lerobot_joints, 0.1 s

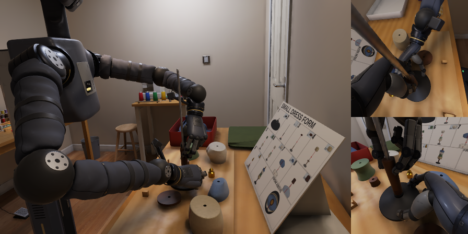R joints 27 55 -69 106 -146 12 -114, 444 -107 834, -5 67 -74, 98 18 9, 71, tips 20 3 124, 24 88 125, 8 89 125, -10 40 65, -21 39 58. L joints 75 14 -93 81 101 -59 -9, 442 -78 930, -38 11 -92, -20 96 19, 18, tips 16 -29 124, 23 -62 125, 6 -64 125, -10 -42 56, -22 -42 51. Torso joints 761. Base. Camera 394 -878 1270, 3 97 -25, 100 -5 -8
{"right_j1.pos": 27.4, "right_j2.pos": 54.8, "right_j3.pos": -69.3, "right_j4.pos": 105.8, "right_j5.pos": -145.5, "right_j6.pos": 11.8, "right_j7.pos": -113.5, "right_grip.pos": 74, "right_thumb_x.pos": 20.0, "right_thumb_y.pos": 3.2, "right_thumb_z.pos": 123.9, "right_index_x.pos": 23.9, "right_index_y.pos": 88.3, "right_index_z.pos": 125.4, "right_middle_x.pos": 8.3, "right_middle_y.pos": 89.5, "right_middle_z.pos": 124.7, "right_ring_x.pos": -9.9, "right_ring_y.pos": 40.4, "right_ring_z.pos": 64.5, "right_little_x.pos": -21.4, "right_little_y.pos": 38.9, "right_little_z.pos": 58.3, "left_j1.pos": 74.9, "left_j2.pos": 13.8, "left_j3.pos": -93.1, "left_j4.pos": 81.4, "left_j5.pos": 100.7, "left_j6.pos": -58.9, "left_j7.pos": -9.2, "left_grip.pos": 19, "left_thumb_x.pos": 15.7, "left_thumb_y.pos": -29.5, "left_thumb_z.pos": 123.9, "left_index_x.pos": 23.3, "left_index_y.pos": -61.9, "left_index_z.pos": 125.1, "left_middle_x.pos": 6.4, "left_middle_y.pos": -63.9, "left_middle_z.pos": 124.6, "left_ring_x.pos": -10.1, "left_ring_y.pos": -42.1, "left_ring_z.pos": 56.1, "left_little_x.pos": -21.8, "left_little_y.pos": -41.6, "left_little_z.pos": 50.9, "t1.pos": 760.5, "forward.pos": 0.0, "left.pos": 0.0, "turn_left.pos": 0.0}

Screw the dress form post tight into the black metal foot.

{"right_j1.pos": 26.5, "right_j2.pos": 53.9, "right_j3.pos": -69.0, "right_j4.pos": 104.8, "right_j5.pos": -146.3, "right_j6.pos": 12.0, "right_j7.pos": -113.6, "right_grip.pos": 71, "right_thumb_x.pos": 15.4, "right_thumb_y.pos": 5.8, "right_thumb_z.pos": 124.3, "right_index_x.pos": 23.8, "right_index_y.pos": 87.9, "right_index_z.pos": 125.4, "right_middle_x.pos": 6.3, "right_middle_y.pos": 88.0, "right_middle_z.pos": 125.1, "right_ring_x.pos": -9.9, "right_ring_y.pos": 40.5, "right_ring_z.pos": 64.6, "right_little_x.pos": -21.1, "right_little_y.pos": 38.8, "right_little_z.pos": 58.3, "left_j1.pos": 73.9, "left_j2.pos": 5.1, "left_j3.pos": -90.4, "left_j4.pos": 67.8, "left_j5.pos": 107.4, "left_j6.pos": -74.4, "left_j7.pos": -38.1, "left_grip.pos": 4, "left_thumb_x.pos": 15.9, "left_thumb_y.pos": -39.3, "left_thumb_z.pos": 122.1, "left_index_x.pos": 22.5, "left_index_y.pos": -57.3, "left_index_z.pos": 124.2, "left_middle_x.pos": 6.3, "left_middle_y.pos": -59.9, "left_middle_z.pos": 123.4, "left_ring_x.pos": -10.5, "left_ring_y.pos": -41.7, "left_ring_z.pos": 56.5, "left_little_x.pos": -21.5, "left_little_y.pos": -41.5, "left_little_z.pos": 50.9, "t1.pos": 759.9, "forward.pos": -0.1, "left.pos": 0.0, "turn_left.pos": 0.0}
